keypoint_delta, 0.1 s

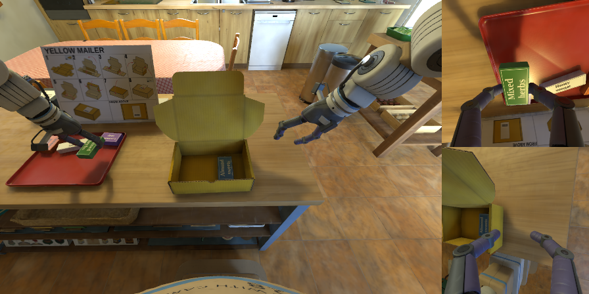R 195 337 334, -34 91 24, 94 34 4, 53, tips 0 -35 146, 0 34 147. L -435 407 370, 1 97 23, -100 -1 8, 39, tips 0 29 145, 0 -27 146. Base. Head 0 48. Camera 482, 0 75 67, 100 0 0

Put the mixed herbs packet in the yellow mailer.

R500500500496499500504502500t500500500i500500500 L502492501514500497484500500t500486496i500519494 B500500500
